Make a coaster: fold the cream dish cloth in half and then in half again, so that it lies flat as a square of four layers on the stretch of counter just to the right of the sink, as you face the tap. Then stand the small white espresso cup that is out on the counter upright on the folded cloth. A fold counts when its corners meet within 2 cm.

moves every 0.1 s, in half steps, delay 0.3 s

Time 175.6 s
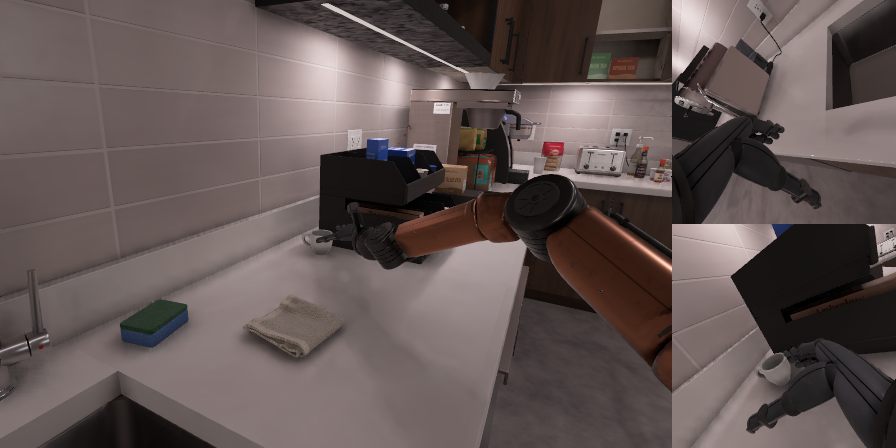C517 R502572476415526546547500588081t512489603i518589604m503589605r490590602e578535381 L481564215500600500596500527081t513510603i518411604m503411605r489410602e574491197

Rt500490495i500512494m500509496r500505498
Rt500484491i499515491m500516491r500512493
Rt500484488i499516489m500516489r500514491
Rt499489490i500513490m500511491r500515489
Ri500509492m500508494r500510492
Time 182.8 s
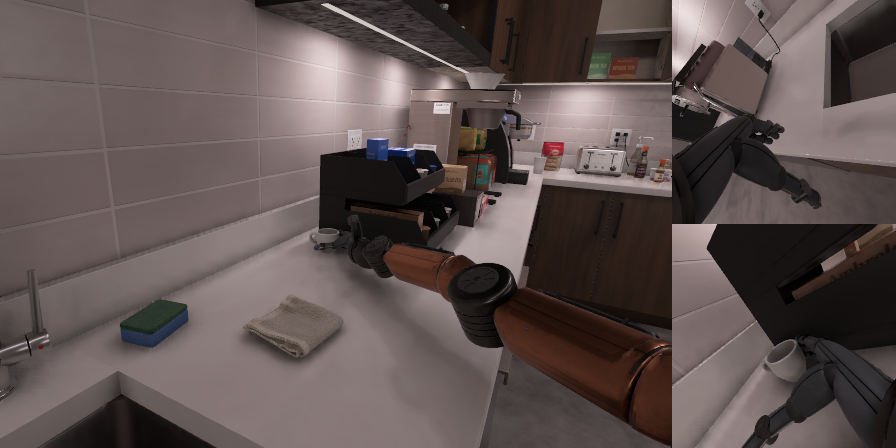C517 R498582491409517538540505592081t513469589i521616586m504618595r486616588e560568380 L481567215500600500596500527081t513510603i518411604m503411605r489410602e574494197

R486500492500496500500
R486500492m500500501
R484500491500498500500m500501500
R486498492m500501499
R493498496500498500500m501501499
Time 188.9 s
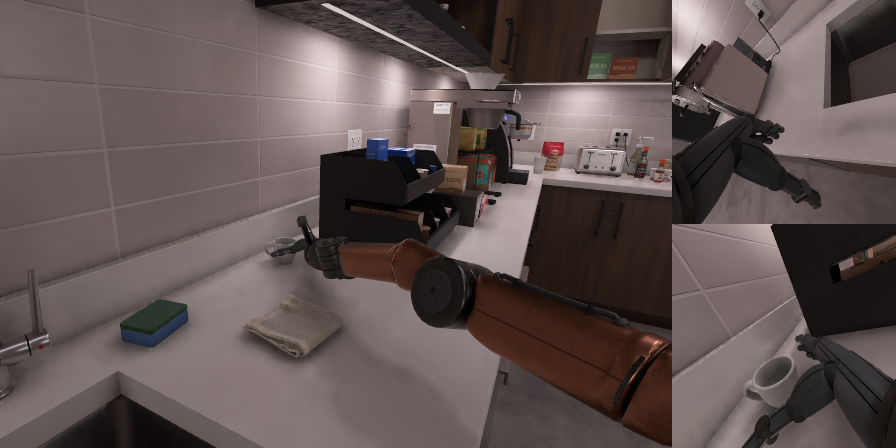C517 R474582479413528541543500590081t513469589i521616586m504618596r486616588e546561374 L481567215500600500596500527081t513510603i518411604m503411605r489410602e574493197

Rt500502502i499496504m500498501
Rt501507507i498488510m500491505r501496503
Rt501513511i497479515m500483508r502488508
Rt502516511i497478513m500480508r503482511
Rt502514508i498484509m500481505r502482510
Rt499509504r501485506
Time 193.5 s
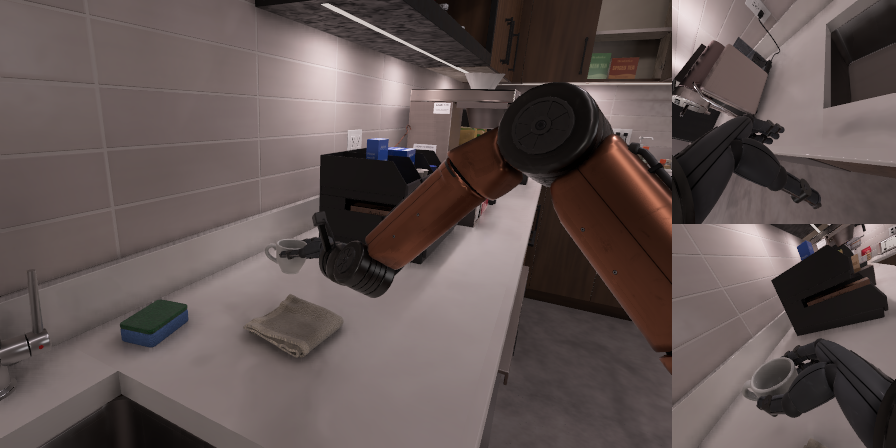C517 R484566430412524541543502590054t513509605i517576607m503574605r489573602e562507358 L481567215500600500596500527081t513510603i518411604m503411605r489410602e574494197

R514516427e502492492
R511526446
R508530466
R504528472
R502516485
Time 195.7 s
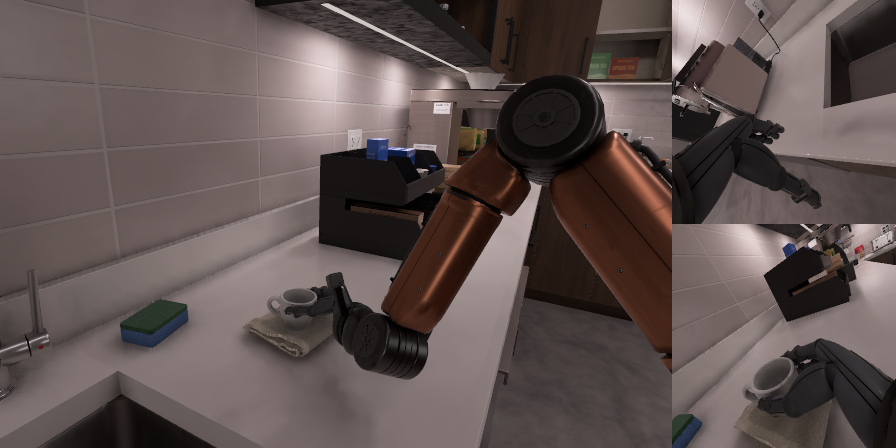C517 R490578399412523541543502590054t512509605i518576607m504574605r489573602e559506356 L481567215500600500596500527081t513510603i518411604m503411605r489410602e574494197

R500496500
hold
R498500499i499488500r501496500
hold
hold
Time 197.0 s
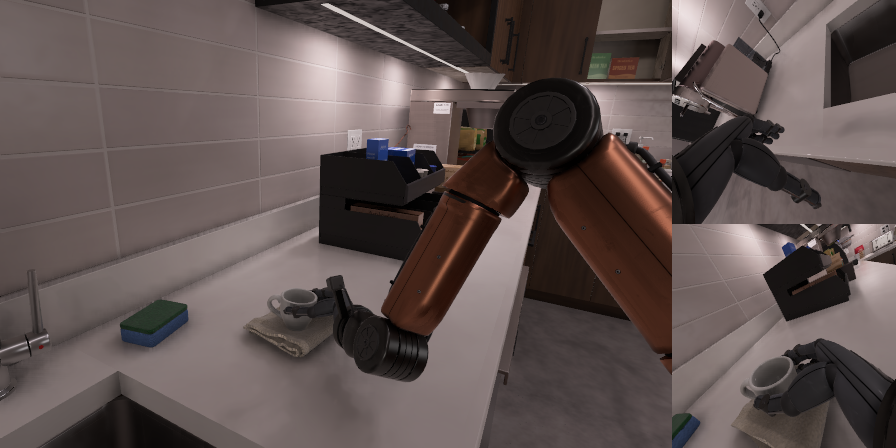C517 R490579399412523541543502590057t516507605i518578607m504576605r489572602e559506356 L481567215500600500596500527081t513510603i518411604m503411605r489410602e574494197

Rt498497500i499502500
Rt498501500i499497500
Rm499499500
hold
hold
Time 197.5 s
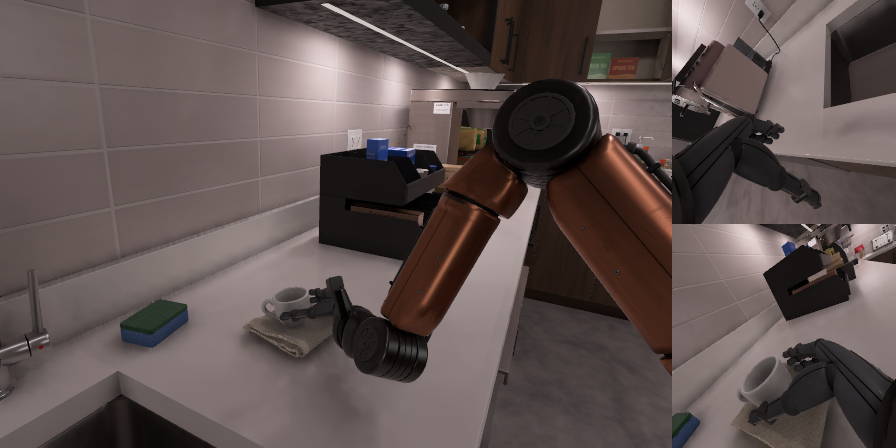C517 R490579399412523541543503590077t514495605i518586605m504583606r489583602e559506356 L481567215500600500596500527081t513510603i518411604m503411605r489410602e574494197

hold
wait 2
R496496500500500493500t500498500i500502500m500502500r500502500
R491492499498498483500
R488488500500498477500
R486488501501500475500
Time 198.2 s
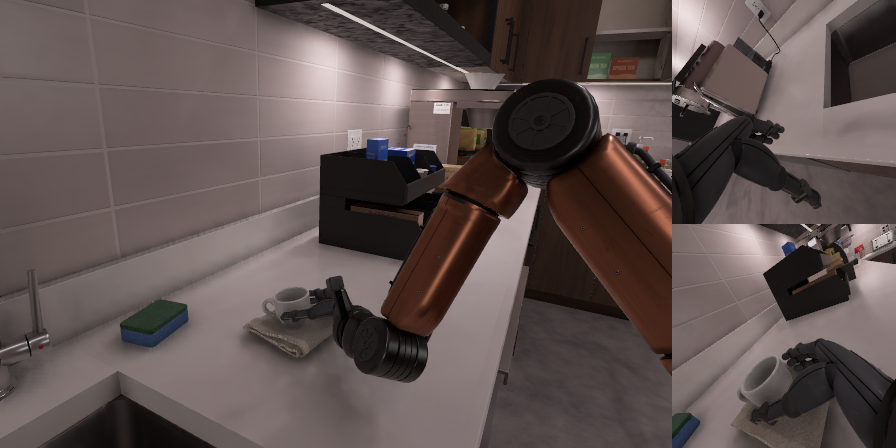C517 R490579399412523541543503590074t513496604i517582605m503583606r489583602e559506356 L481567215500600500596500527081t513510603i518411604m503411605r489410602e574494197

R488490500499500478500
R493494500499500486500
hold
hold
hold
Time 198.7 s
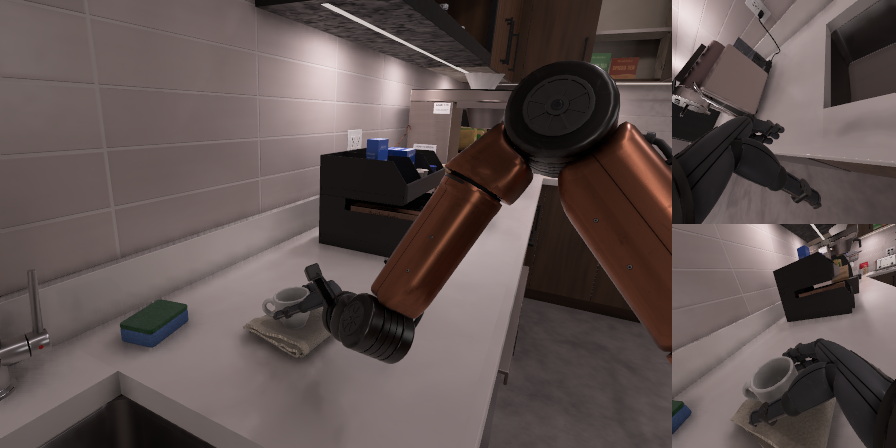C517 R487578399418540540542495591078t513494604i517584605m503584606r489585602e560502352 L481567215500600500596500527081t513510603i518411604m503411605r489410602e574494197

Rt500506500i500494500m500496500r500496500
hold
Ri500495500m500496500r500496500
Rt500505500i500495500m500496500r500496500
Rt500505500i500494500m500495500r500496500
Rt500505500r500496500
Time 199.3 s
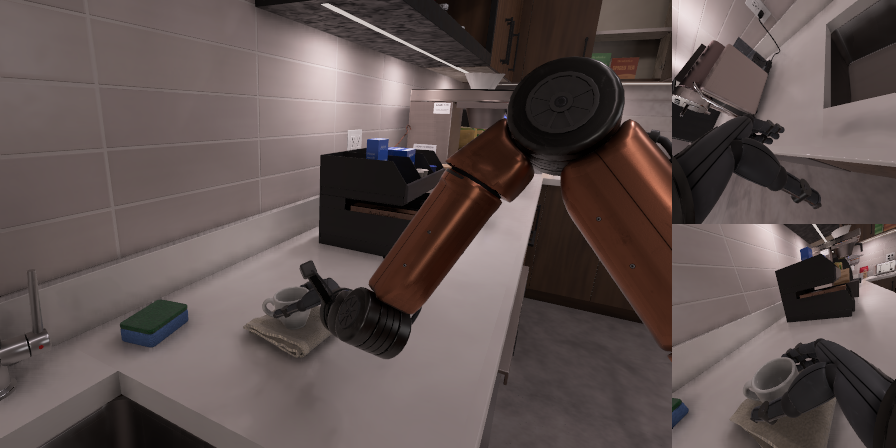C517 R487577399419542541542494591069t513499605i517579605m503582605r489582602e560502352 L481567215500600500596500527081t513510603i518411604m503411605r489410602e574494197

Rt500505500i500495500m500495500r500496500
Rt499500500i500499500m500495500r500496500
Rt500499500m500495500r500496500
Rm500498500r500495500
Rt501511500i500494500r500494500
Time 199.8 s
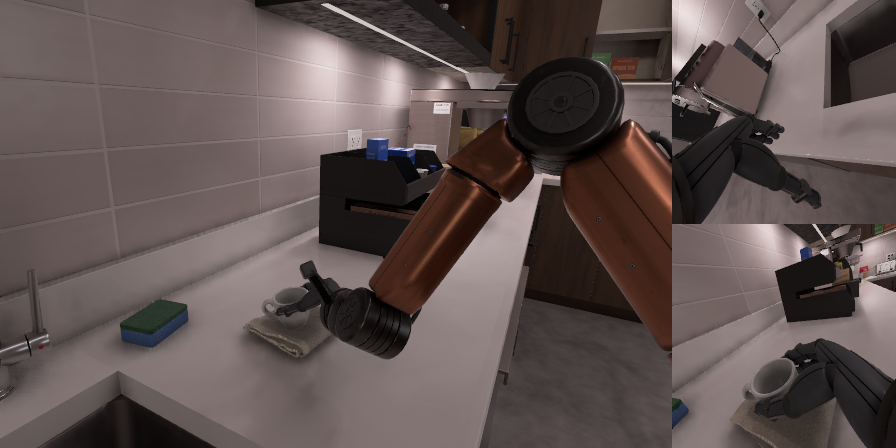C517 R487577399419542541542494591059t513504604i517574605m503576605r489577602e560502352 L481567215500600500596500527081t513510603i518411604m503411605r489410602e574494197

Rt501522498i500489500m500496499
Rt502529496i500485499m500494499
Ri500485499m500493499r501496499
Rt501527496i500483499m500491499
hold
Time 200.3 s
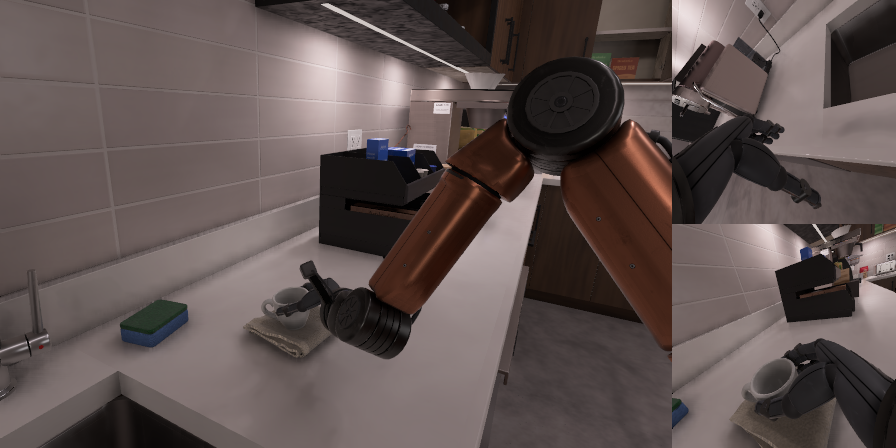C517 R487577399419542541542494590055t513505604i517573605m503573606r489570602e560502352 L481567215500600500596500527081t513510603i518411604m503411605r489410602e574494197

hold
R500492500500490504500r500496500
R501486503498482511500
R501484503496478514500
R499484502496474514500
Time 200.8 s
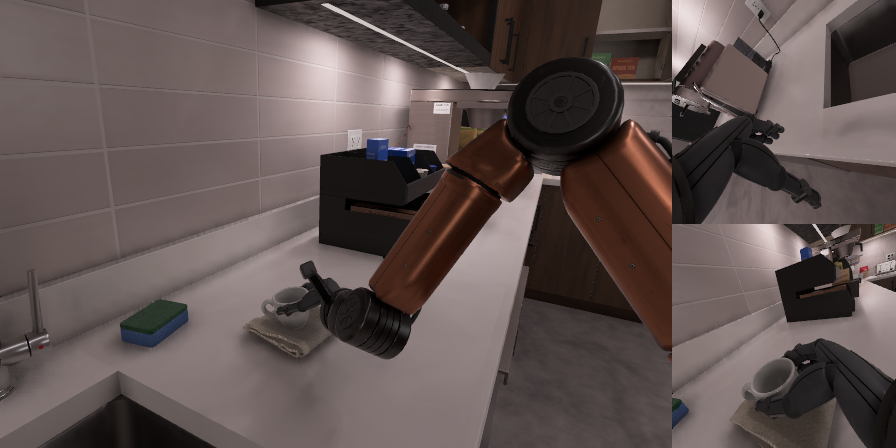C517 R487577399419542541542494591054t513506605i518572606m503572605r490570602e560502352 L481567215500600500596500527081t513510603i518411604m503411605r489410602e574494197

R497490501497478512500
R496498500498484511500
R496506500499490506500
R498512499
R501514498
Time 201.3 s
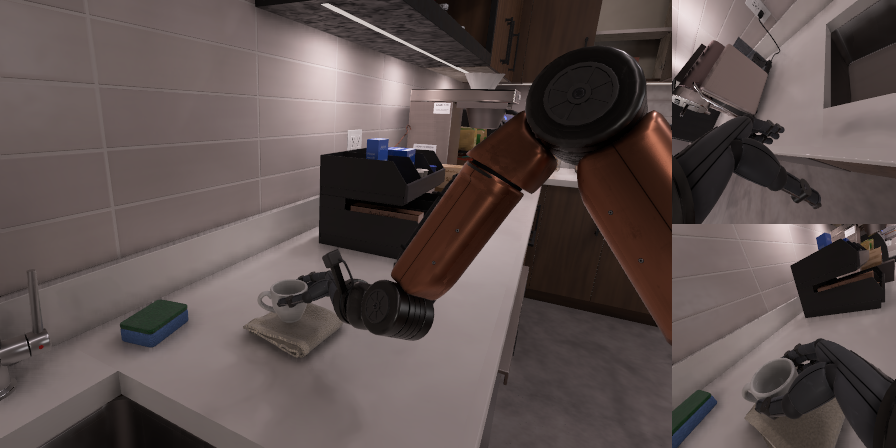C517 R486574399409534524525499597054t513506605i518572606m503572605r489570602e565499351 L481567215500600500596500527081t513510603i518411604m503411605r489410602e574494197

R500514500
R500508500t500528496m501492499
hold
hold
R503502502496500507500
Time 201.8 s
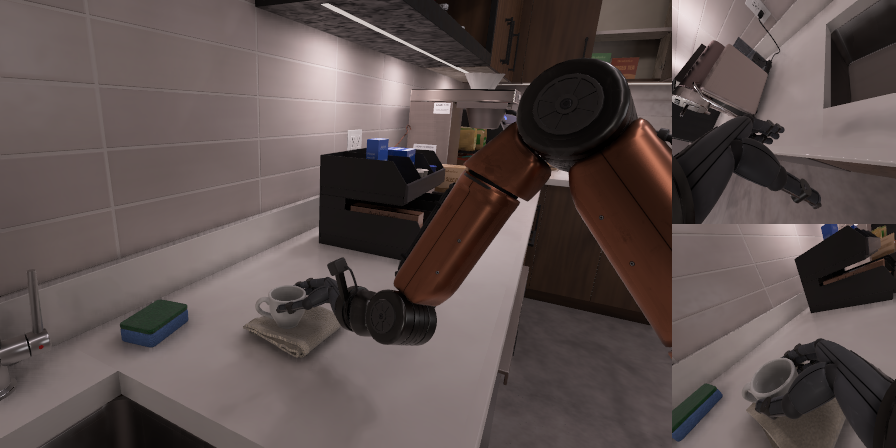C517 R485577399407531518519501598054t513506605i518572606m503572605r489570602e564502354 L481567215500600500596500527081t513510603i518411604m503411605r489410602e574494197

R505504503491500511500
R505504503492500509500
hold
hold
hold
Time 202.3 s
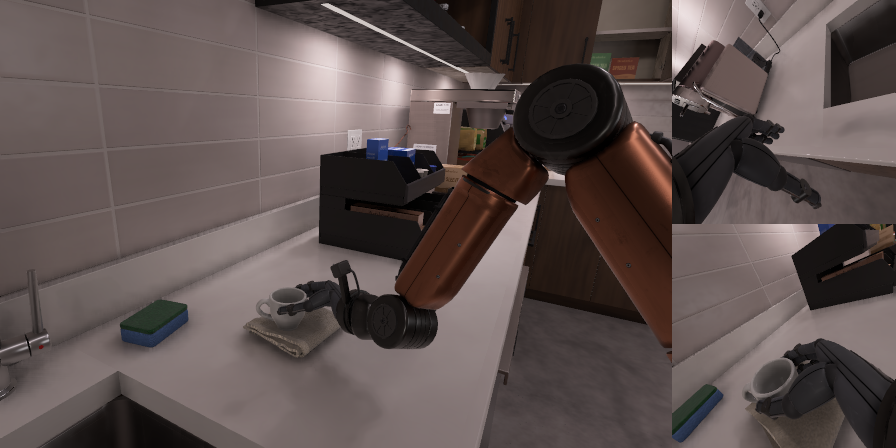C517 R486578399405527517519504598054t512506605i518572606m504572605r489570602e564503355 L481567215500600500596500527081t513510603i518411604m503411605r489410602e574494197

Rt500514499i500492499m500496499r500498500
Rt499500500i500499500m500499500r500499500
Rt500498500i500502500m500502500r500502500
Rt500496500i500504500m500504500r500505500
Rt500492500i500510500m500510500r500511500
Rt500493500m500508500r500510500
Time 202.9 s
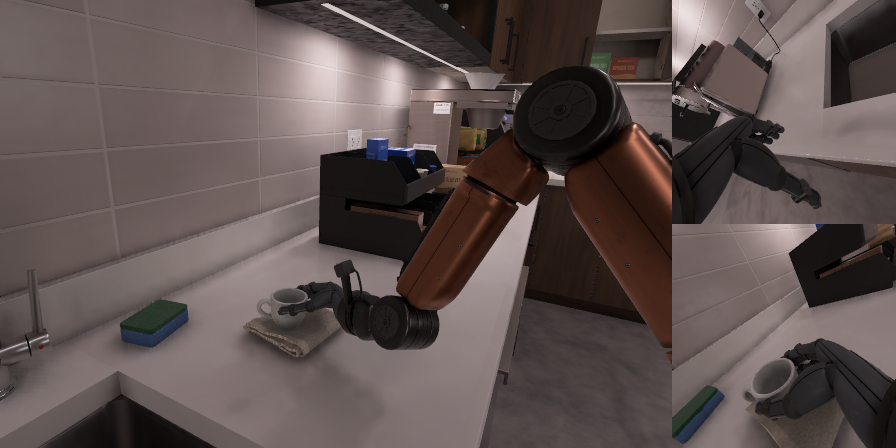C517 R486578399405526517519506598056t512504604i518573605m504573605r489570602e564503355 L481567215500600500596500527081t513510603i518411604m503411605r489410602e574494197

Rt500496500i500504500
hold
Rt500501500
hold
hold
hold
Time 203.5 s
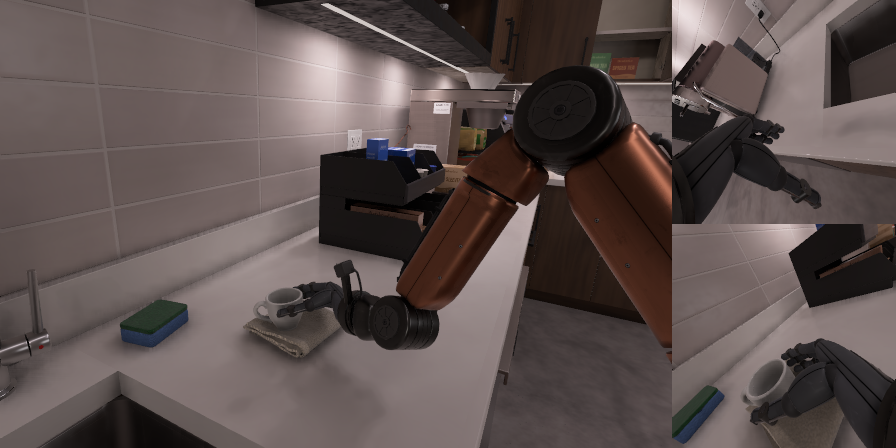C517 R486578399405526517519506598072t512497604i518581606m504582605r489582602e564503355 L481567215500600500596500527081t513510603i518411604m503411605r489410602e574494197

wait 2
R518492497t500493499i500507499m500507500r500507500
R538482494
R549476491
R550472490
R552462491
R553450492
R554438490
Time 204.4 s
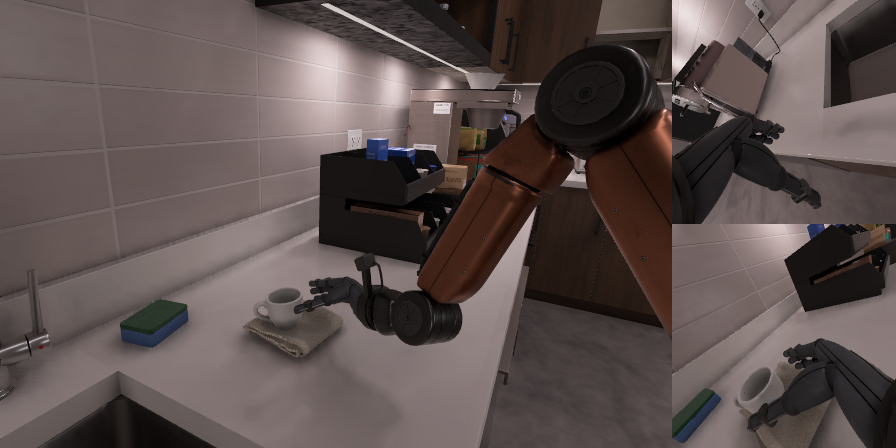C517 R494574398405526517519506598081t512490603i518588605m504589606r489589602e567499351 L481567215500600500596500527081t513510603i518411604m503411605r489410602e574494197

R552436491
R541448494
R528464495
R514482499
hold
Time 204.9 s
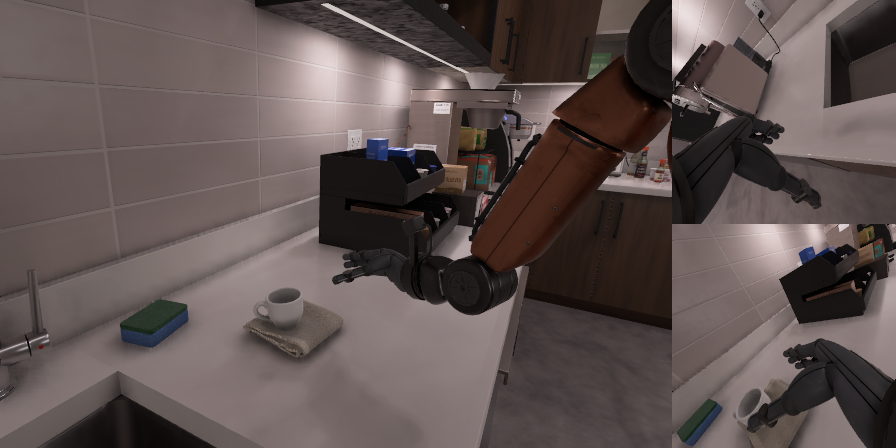C517 R507561395405526517519506598081t512490603i518588605m504589606r489589602e576486333 L481567215500600500596500527081t513510603i518411604m503411605r489410602e574494197

hold
hold
hold
hold
hold
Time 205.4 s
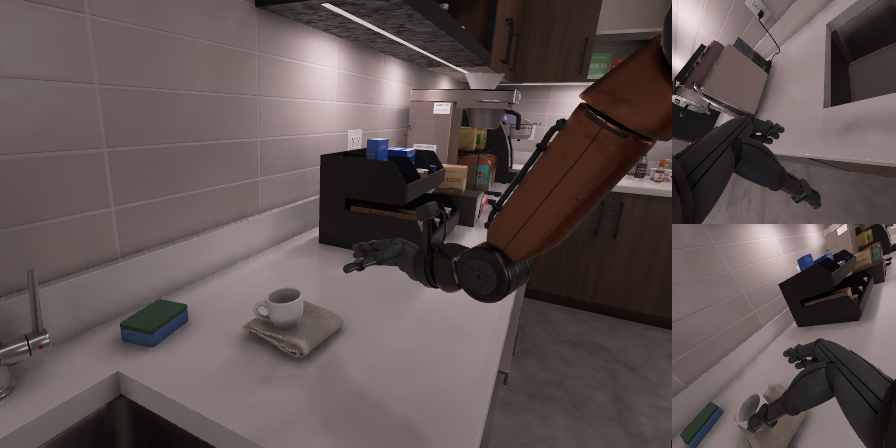C517 R511556395405526517519506598081t512490603i518588605m504589606r489589602e578484326 L481567215500600500596500527081t513510603i518411604m503411605r489410602e574494197

hold
hold
hold
hold
hold
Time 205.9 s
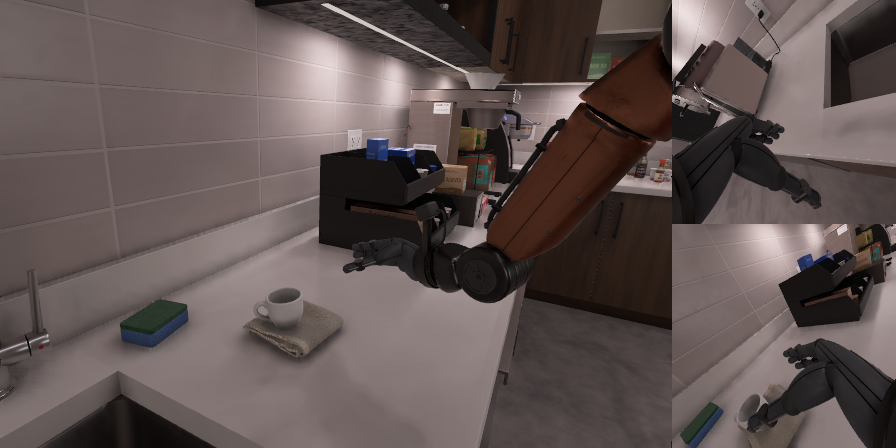C517 R511556395405526517519506598081t512490603i518588605m504589606r489589602e578484327 L481567215500600500596500527081t513510603i518411604m503411605r489410602e574494197

done
